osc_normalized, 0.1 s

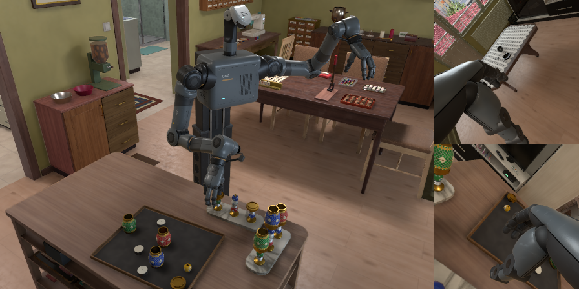R 482 -309 153, 0 0 -100, 62 -78 0, 63, tips 17 6 124, 27 86 125, 6 86 125, -13 41 64. L 423 462 555, 0 0 -100, -100 0 0, 96, tips 17 13 122, 29 -106 123, 6 -107 125, -18 -107 121. Camera 1441 -857 1020, -76 43 -49, 49 87 2

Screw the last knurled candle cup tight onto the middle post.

[0.103, -0.099, 0.024, 0.002, -0.003, 0.043, -0.30, 0.000, 0.000, 0.000, 0.000, 0.000, 0.000, 0.000, 0.000, 0.000, 0.001, -0.004, 0.010, 0.000, 0.000, 0.000, 0.000, 0.000, 0.000, -1.00, 0.000, 0.000, 0.000, 0.000, 0.000, 0.000, 0.000, 0.000, 0.000, 0.000, 0.000, 0.000]
